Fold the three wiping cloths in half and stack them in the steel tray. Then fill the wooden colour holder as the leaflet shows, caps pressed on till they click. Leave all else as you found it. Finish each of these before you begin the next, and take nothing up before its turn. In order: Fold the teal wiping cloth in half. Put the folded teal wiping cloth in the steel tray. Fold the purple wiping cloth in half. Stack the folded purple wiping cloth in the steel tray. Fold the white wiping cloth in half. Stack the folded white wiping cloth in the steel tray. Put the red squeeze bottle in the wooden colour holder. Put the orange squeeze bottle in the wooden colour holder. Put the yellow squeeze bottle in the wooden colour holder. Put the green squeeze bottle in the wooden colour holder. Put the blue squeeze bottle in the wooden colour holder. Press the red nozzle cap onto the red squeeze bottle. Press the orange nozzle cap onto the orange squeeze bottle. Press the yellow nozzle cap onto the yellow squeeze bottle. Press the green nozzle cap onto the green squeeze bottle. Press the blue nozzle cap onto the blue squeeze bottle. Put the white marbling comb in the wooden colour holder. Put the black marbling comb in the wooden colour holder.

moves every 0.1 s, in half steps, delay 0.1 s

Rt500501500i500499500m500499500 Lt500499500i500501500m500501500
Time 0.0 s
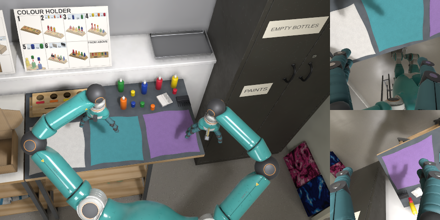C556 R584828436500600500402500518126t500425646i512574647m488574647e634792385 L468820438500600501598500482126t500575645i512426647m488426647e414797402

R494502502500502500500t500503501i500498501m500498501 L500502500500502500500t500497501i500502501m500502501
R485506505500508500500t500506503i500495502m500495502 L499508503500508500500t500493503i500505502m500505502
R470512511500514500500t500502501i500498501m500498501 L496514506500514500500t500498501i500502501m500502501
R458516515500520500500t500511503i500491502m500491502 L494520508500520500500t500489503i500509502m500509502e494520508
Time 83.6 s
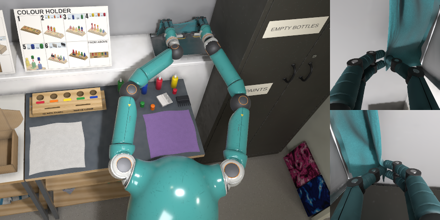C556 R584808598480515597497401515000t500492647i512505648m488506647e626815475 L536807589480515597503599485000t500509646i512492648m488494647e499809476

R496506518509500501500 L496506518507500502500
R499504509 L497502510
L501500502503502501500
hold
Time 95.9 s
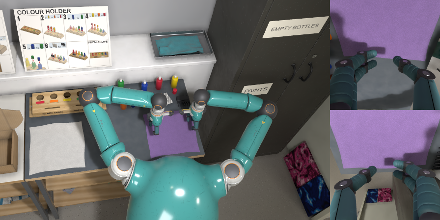C556 R578863475499600503481497598033t500475646i512524647m488524647e652808462 L530863465500600503520503402031t500525646i512476647m488476647e456811466

R499528503 L499528504
R499530503498500501500 L499528504
R499528504 L499528504
R501528504 L499528504
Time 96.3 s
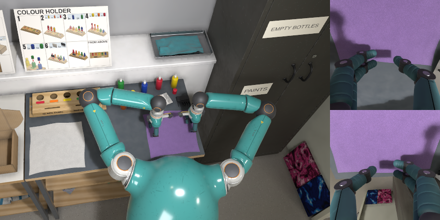C556 R578870475499600503480497598033t500474646i512524647m488524647e652812464 L529869466500600503520503402033t500526646i512476647m488476647e456814467

R501526502 L499526503e503506501
R500522500 L501520502
R500516500 L500514500
R500510500 L500510500
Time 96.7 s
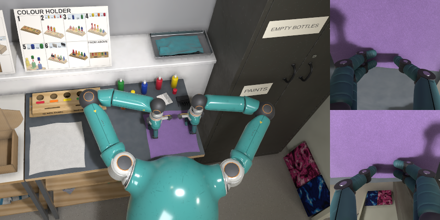C556 R578875476499600502480498598033t500474646i512524647m488524647e652815465 L529875467500600503519503402033t500526646i512476647m488476647e456816468

R500506500 L500506500m500499500
Re499494498
Lm500499500
Rt500499500 Lt500501500m500499499
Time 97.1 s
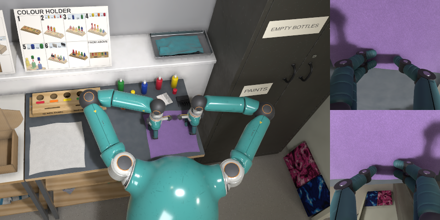C556 R578876476499600502480498598033t500475645i512524647m488525647e652815465 L530876467500600503519503402033t500525645i512475647m488476647e456817468

Rt500504500i500495500m500495500 Lt500496500i500505500m500505500
Rm500494500 Li500506500
Ri500495500
Rt500505500i500495500m500493499 Lt500500499i500502499m500506500
